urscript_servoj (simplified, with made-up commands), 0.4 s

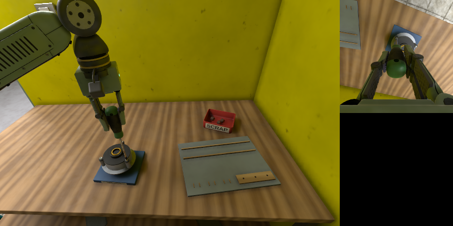R joints -71 111 62 102 62 110 104, 631 108 248, 0 0 -100, -57 82 0, 31. Torso joints 608. Base. Camera 359 -165 511, 75 30 -58, 33 -94 -6
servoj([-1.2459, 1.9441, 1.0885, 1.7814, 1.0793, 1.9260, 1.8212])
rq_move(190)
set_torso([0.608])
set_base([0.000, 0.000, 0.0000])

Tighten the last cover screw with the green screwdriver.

servoj([-1.2431, 1.9410, 1.0756, 1.7806, 1.0796, 1.9356, 2.3045])
rq_move(209)
set_base([0.000, 0.000, 0.0001])
